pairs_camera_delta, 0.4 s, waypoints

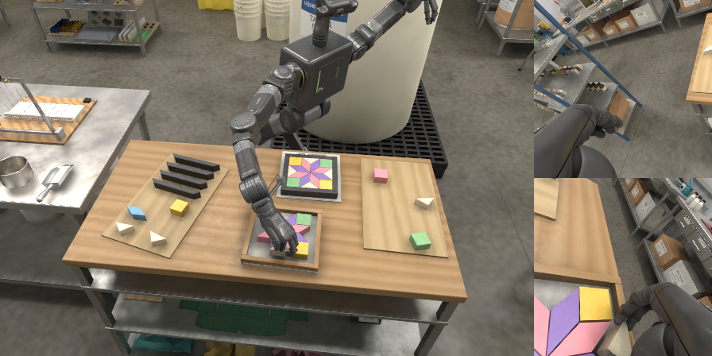R 51 213 1276, 1 73 69, 74 46 -50, 34, tips 14 22 124, 24 70 125, 6 72 125, -10 43 57, -22 41 52. L 591 -639 1616, 1 73 69, -67 -51 54, 96, tips 15 12 123, 21 -106 124, 4 -106 125, -13 -107 122, -28 -104 102. Base. Camera 1100, -1 -73 -69

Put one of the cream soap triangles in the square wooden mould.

R: position x=+1 y=-2 z=+9 grip=-15 thumb thumb_x=+1 thumb_y=+4 thumb_z=+0 index index_x=-1 index_y=-2 index_z=+0 middle middle_x=+0 middle_y=-2 middle_z=-1 ring ring_x=+0 ring_y=-1 ring_z=+0 little little_x=+0 little_y=+0 little_z=+0 | L: position x=+0 y=+0 z=+0 | base forward=+0 left=+0 turn_left=+0.0
